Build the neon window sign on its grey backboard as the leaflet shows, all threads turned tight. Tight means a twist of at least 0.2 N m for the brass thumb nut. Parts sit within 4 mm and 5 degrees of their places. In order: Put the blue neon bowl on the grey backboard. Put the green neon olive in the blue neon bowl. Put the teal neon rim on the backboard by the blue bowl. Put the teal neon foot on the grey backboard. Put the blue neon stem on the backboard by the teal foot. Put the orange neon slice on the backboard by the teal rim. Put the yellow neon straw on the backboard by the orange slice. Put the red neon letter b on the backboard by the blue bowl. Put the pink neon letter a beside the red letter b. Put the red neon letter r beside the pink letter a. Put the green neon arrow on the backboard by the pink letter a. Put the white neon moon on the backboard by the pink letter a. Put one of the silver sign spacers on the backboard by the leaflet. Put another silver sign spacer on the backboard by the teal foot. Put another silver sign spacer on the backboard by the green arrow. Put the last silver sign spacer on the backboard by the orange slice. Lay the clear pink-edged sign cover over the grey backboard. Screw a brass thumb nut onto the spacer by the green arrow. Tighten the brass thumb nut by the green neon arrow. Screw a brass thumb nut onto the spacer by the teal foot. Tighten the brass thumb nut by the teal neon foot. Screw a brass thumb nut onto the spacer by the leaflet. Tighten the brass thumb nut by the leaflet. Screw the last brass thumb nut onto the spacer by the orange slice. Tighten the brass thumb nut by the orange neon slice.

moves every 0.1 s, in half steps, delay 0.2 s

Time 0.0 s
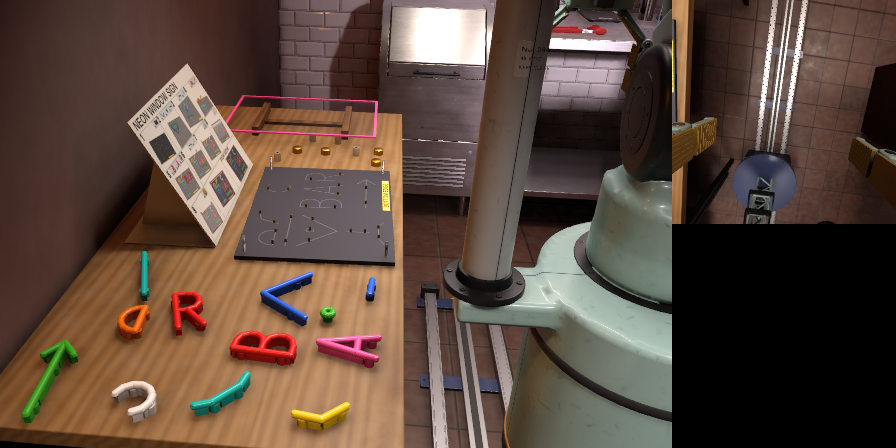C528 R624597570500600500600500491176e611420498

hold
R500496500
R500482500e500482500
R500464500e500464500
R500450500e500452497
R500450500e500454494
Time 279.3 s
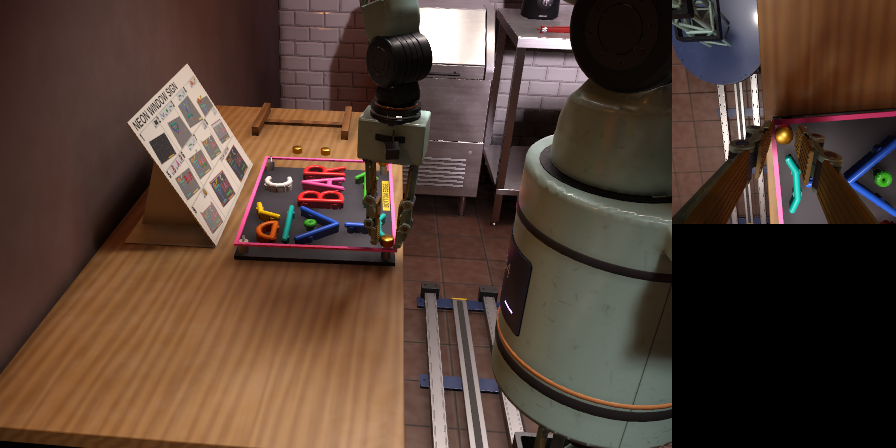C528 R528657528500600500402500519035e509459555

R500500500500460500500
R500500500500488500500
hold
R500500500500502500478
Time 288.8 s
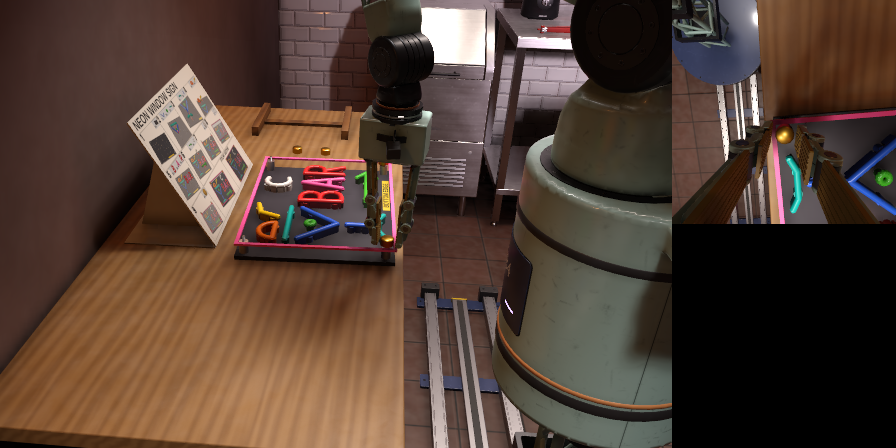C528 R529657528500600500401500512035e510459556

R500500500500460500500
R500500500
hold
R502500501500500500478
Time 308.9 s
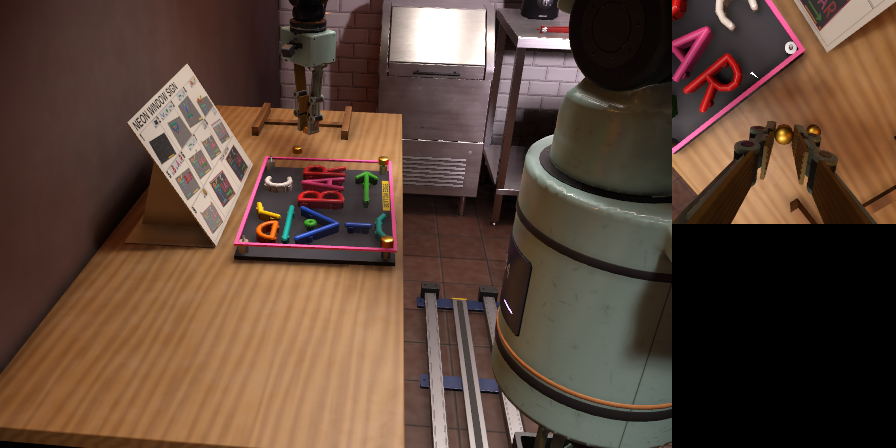C528 R484648654500600501428500569026e524484576

R441500440497422500500
R441500440497424500500
R445504444499428502500
R453508451499438502500
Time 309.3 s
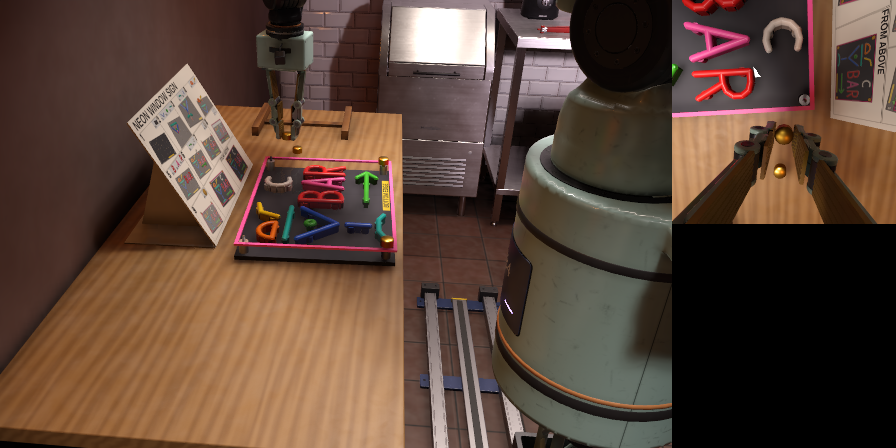C528 R470648640501600501401500511026e512479568

R470520471497462500500
R488532487497484500500
R498528499
R502516501
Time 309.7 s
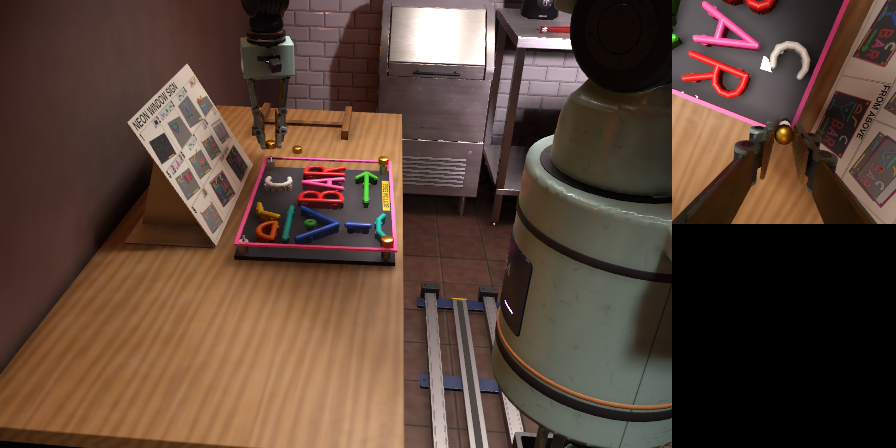C528 R462651632501600501402501480026e507479565

hold
hold
hold
R500502500
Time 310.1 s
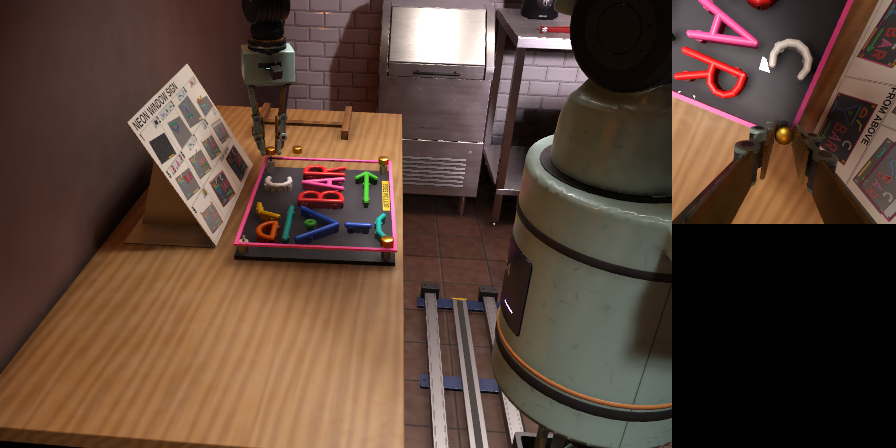C528 R463654633500600500402500479026e506482566

R499506502
R499510502
R499510502
R500508500
hold
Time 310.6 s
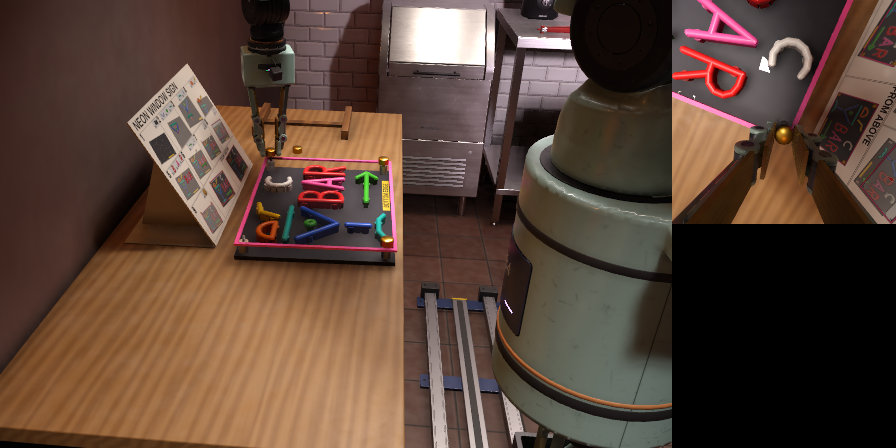C528 R463655633500600500402500479026e506483566

R500504500
R500506500
R500508500
hold
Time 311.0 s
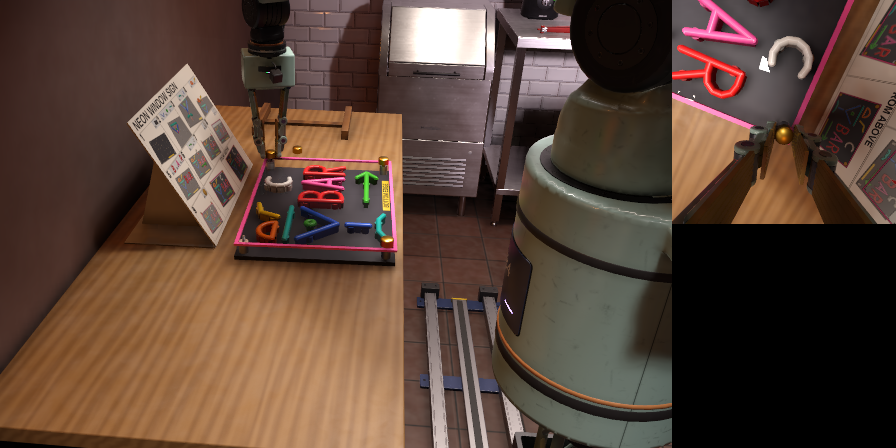C528 R463656633500600500402500480026e506484566

hold
R497500500500534500500
R497500500500568500500
R499500502502584501500
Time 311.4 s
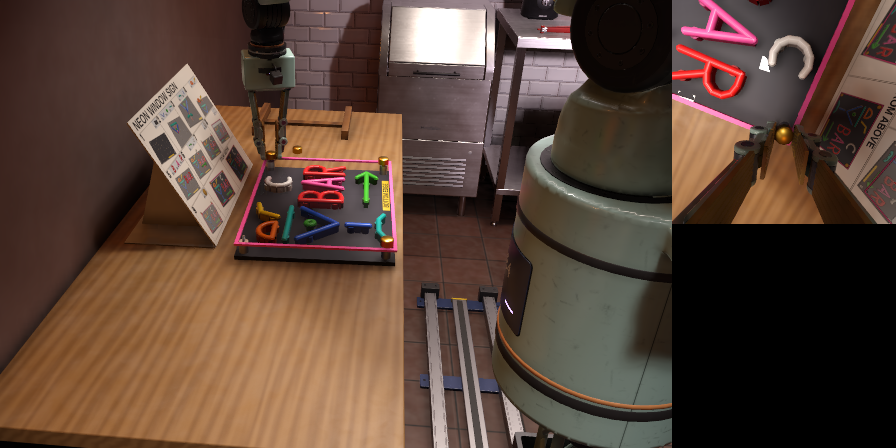C528 R463657633500600500402500482026e506485567

R499500502502586501500
R499500502499586502500
R497500500499584502500
R497500500502584501500
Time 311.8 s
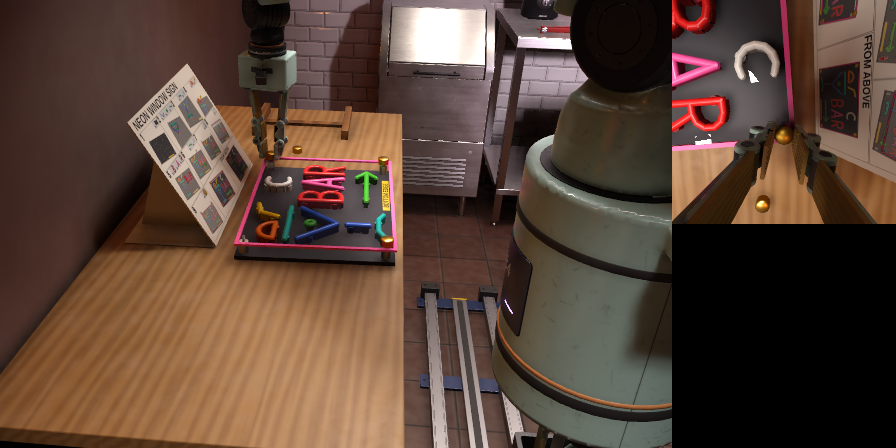C528 R463657633500600501406500534025e506484566

R497500500503586500500
R497500500500584500500
R497500500499584504500
R497500500500584503500
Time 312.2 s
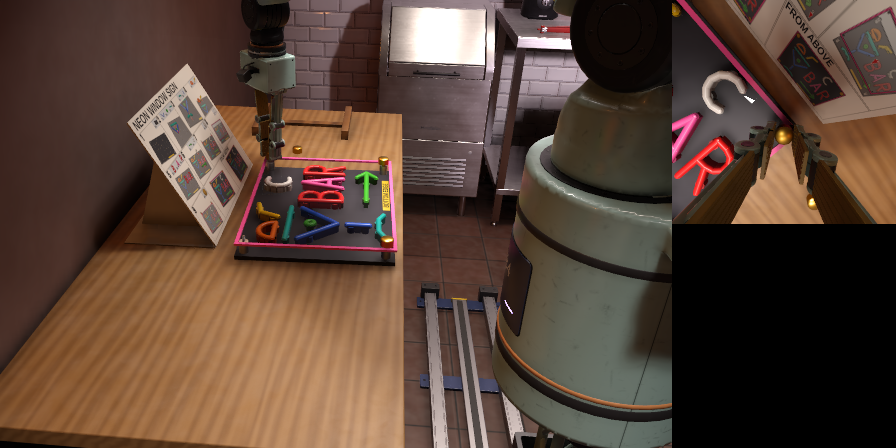C528 R463657633501600501450500587025e505485566

R499500502500584500500
R497500500500586500500
R497500500500586503500
R497500500500584503500
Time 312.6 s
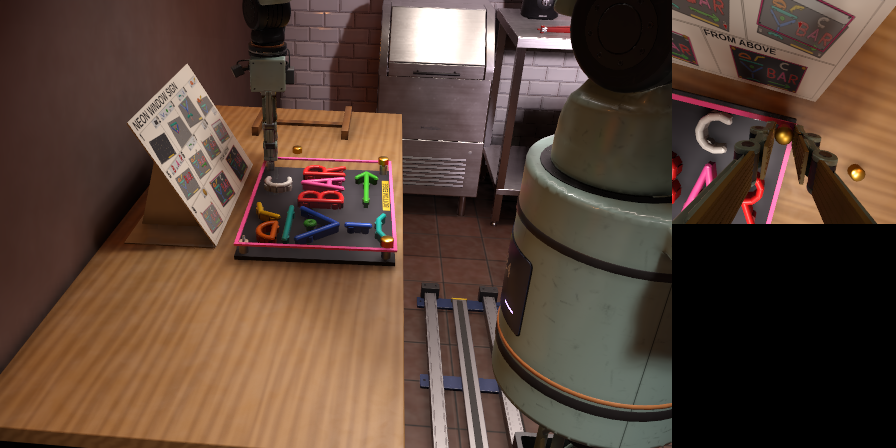C528 R463657633501600500502500600025e506484567

R497500503500584500500
R497500503500586500500
R497500500502584501500
R497500500502586501500
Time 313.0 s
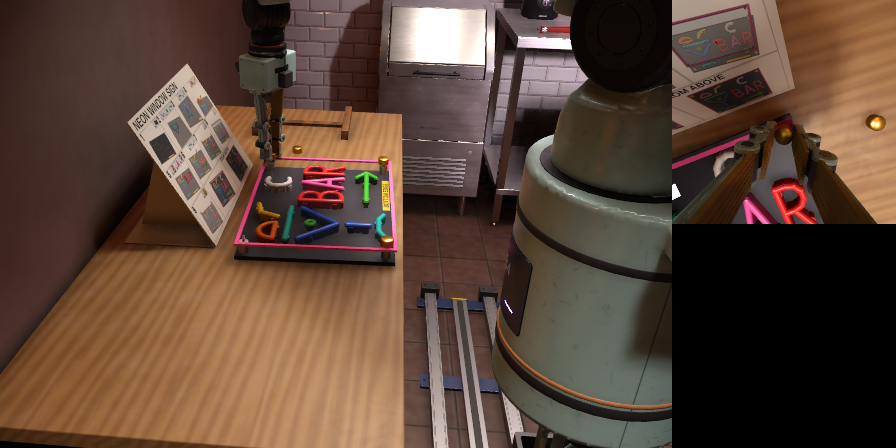C528 R463657632501600500561499579025e506484567

R497500503499586502500
R497500503499584502500
R499500502502584501500
R499500502503584500500
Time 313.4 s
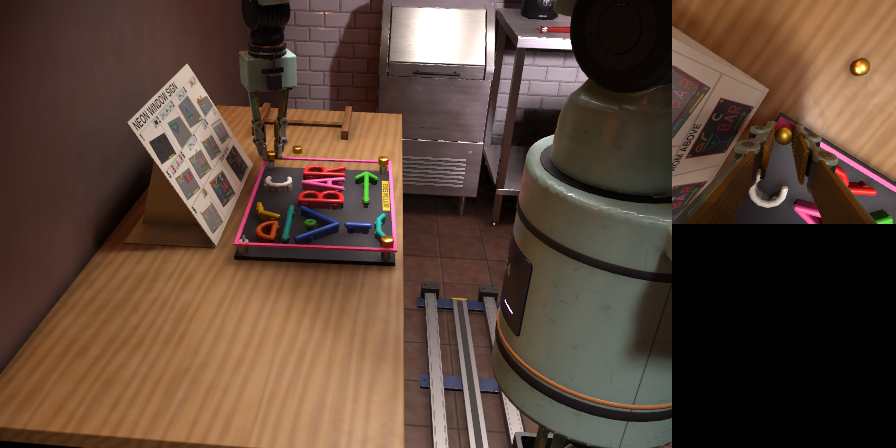C528 R463657632500600499598500521025e506485567

R499500502500586500500
R499500502499584502500
R499500502500584503500
R499500502502586501500
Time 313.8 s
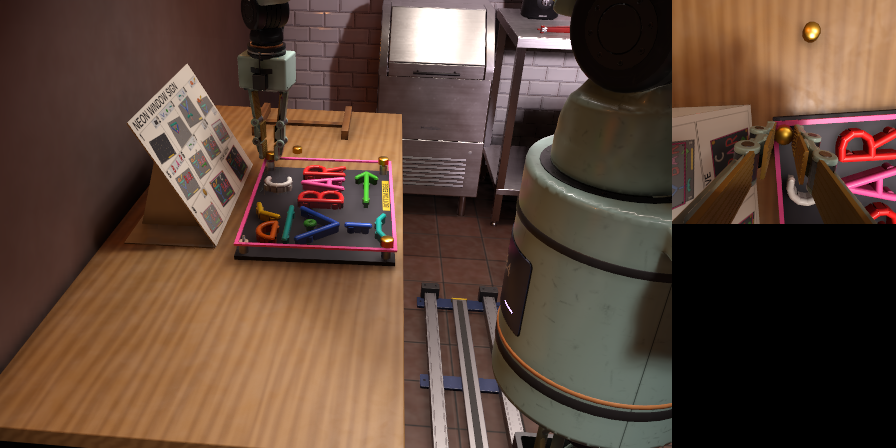C528 R463657632501600500592499460025e506485567

R499500502502584501500
R499500502502584501500
R499500502502584501500
R499500502502584501500
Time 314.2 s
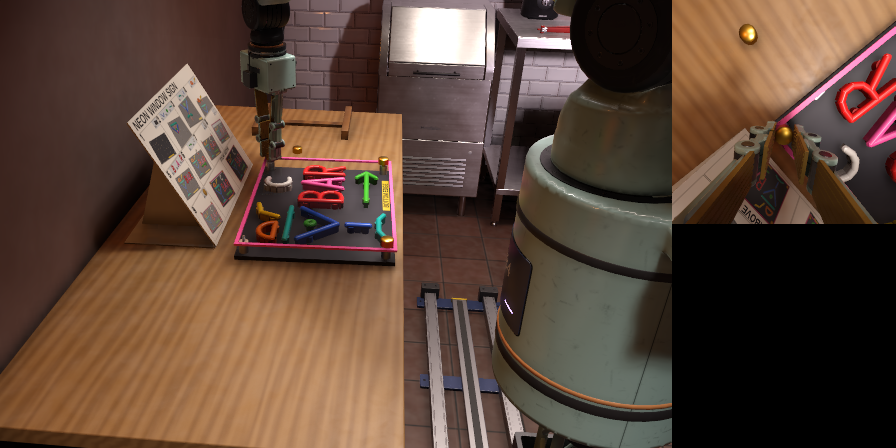C528 R463657632500600500557500418025e506485567

R499498502502584501500
R499498502502584501500
R499498502502584501500
R499498502502584501500
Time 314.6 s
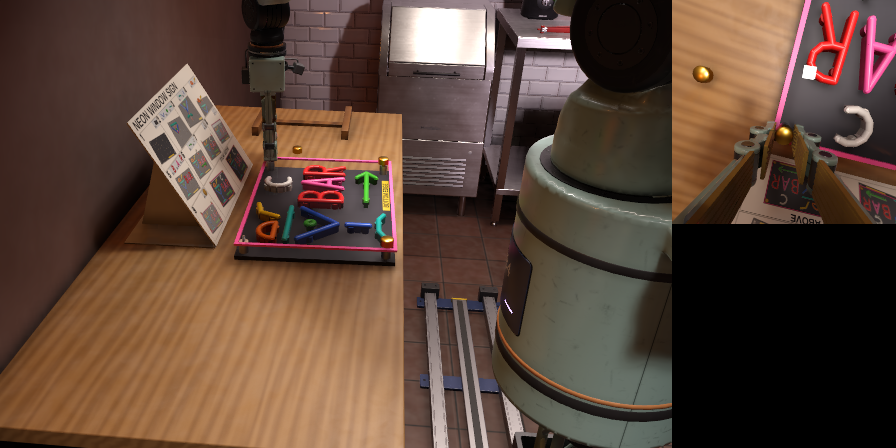C528 R463657633500600500490500400025e506485567

R499498502502582501510
R499500502500560500509
R499500502500528500500
hold
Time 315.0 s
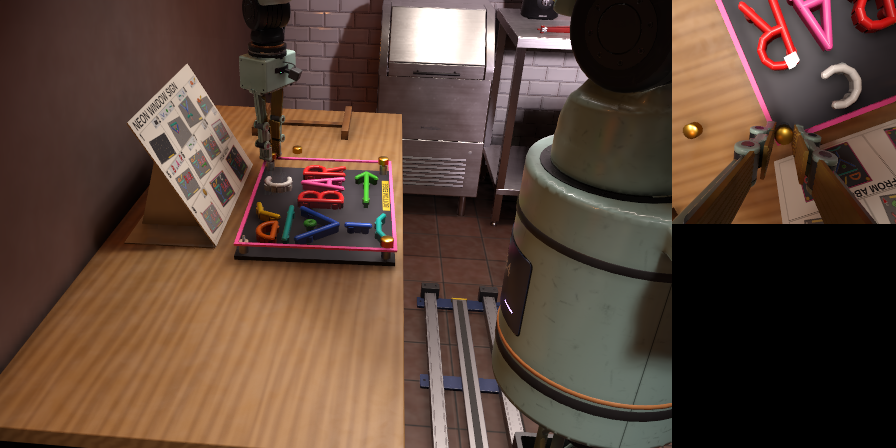C528 R463657633500600500440500420026e506484567

hold
hold
hold
hold
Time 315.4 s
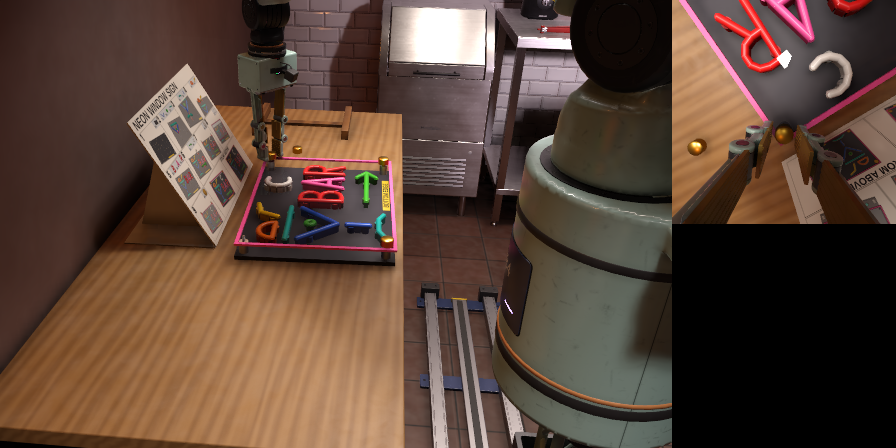C528 R462657633500600500430500428035e506485567

R500500500500466500500
R500500500500432500500
R500500500500418500500
R500500500500418500500
R500500500500418500500
